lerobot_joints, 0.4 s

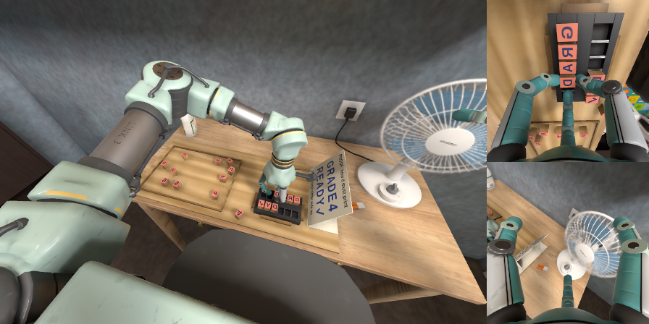R joints 49 73 0 135 -124 90 -77, 448 -315 388, 84 36 -41, 33 -93 -15, 142, tips 0 -82 147, 71 41 147, -71 41 147. L joints 99 13 -111 103 -108 83 -87, 440 13 50, -2 0 -100, -87 -49 2, 23, tips 0 20 147, 18 -11 147, -15 -8 145. Torso joints 271. Base. Head 16 47. Camera 102 20 547, 66 19 -73, 28 -96 0
{"right_j1.pos": 48.9, "right_j2.pos": 73.3, "right_j3.pos": -0.4, "right_j4.pos": 135.0, "right_j5.pos": -123.7, "right_j6.pos": 90.4, "right_j7.pos": -76.9, "right_grip.pos": 100, "right_thumb_x.pos": 0.0, "right_thumb_y.pos": -81.8, "right_thumb_z.pos": 146.7, "right_index_x.pos": 70.7, "right_index_y.pos": 40.8, "right_index_z.pos": 146.7, "right_middle_x.pos": -70.7, "right_middle_y.pos": 40.8, "right_middle_z.pos": 146.7, "left_j1.pos": 99.0, "left_j2.pos": 13.4, "left_j3.pos": -111.0, "left_j4.pos": 103.2, "left_j5.pos": -108.2, "left_j6.pos": 82.6, "left_j7.pos": -87.3, "left_grip.pos": 16, "left_thumb_x.pos": 0.0, "left_thumb_y.pos": 20.3, "left_thumb_z.pos": 146.9, "left_index_x.pos": 18.1, "left_index_y.pos": -10.8, "left_index_z.pos": 146.5, "left_middle_x.pos": -14.8, "left_middle_y.pos": -8.4, "left_middle_z.pos": 145.2, "t1.pos": 271.4, "forward.pos": 0.0, "left.pos": 0.0, "turn_left.pos": 0.0, "pan.pos": 16.3, "tilt.pos": 46.7}

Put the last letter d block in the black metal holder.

{"right_j1.pos": 48.9, "right_j2.pos": 73.3, "right_j3.pos": -0.4, "right_j4.pos": 135.0, "right_j5.pos": -123.7, "right_j6.pos": 90.4, "right_j7.pos": -76.9, "right_grip.pos": 100, "right_thumb_x.pos": 0.0, "right_thumb_y.pos": -81.8, "right_thumb_z.pos": 146.7, "right_index_x.pos": 70.7, "right_index_y.pos": 40.8, "right_index_z.pos": 146.8, "right_middle_x.pos": -70.7, "right_middle_y.pos": 40.8, "right_middle_z.pos": 146.8, "left_j1.pos": 98.5, "left_j2.pos": 13.3, "left_j3.pos": -111.2, "left_j4.pos": 103.1, "left_j5.pos": -108.6, "left_j6.pos": 82.3, "left_j7.pos": -87.0, "left_grip.pos": 16, "left_thumb_x.pos": 0.0, "left_thumb_y.pos": 21.4, "left_thumb_z.pos": 146.9, "left_index_x.pos": 19.1, "left_index_y.pos": -10.9, "left_index_z.pos": 146.6, "left_middle_x.pos": -15.2, "left_middle_y.pos": -9.0, "left_middle_z.pos": 144.5, "t1.pos": 271.4, "forward.pos": 0.0, "left.pos": -0.2, "turn_left.pos": 0.0, "pan.pos": 16.3, "tilt.pos": 46.7}
